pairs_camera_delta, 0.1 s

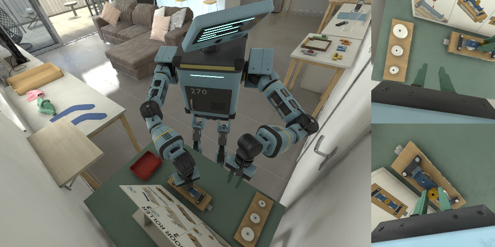R 11 302 838, 8 69 71, 94 -30 18, 25. L 211 261 763, -16 86 49, -75 -43 50, 30. Base. Camera 877, -9 -69 -72

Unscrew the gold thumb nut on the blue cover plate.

R: position x=-1 y=+0 z=-1 rotation rx=-0.1 ry=-0.3 rz=+0.4 grip=+11 | L: position x=+0 y=+0 z=+0 rotation rx=+0.0 ry=+0.0 rz=-0.1 | base forward=+0 left=+0 turn_left=+0.0
